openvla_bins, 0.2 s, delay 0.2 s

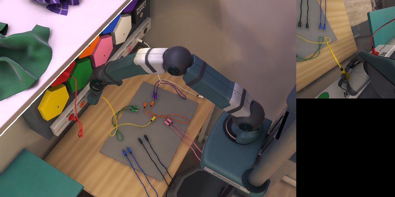R -248 -22 1439, -15 -17 97, -41 91 10, 2, tips 19 34 107, 18 57 108, 6 45 62. Base. Camera 1493, 1 -55 -83

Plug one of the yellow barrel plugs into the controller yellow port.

128 128 128 128 128 128 8 128 117 133 126 137 133 128 128 128 128 128 128
